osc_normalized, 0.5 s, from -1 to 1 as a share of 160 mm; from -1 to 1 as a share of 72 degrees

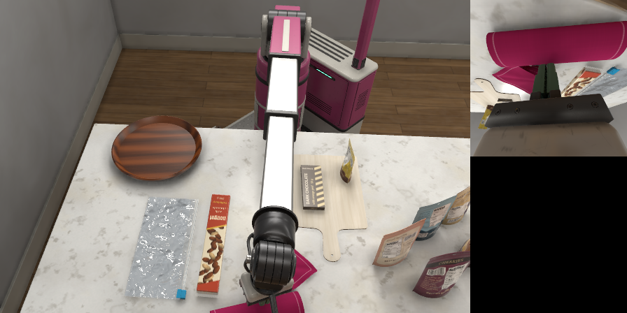R 805 769 64, -5 -15 -99, 93 -36 1, 2. Camera 1140 1069 986, -44 -51 -74, -75 66 -1

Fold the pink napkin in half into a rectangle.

[0.001, 0.002, 0.006, 0.000, 0.000, 0.000, 0.11]
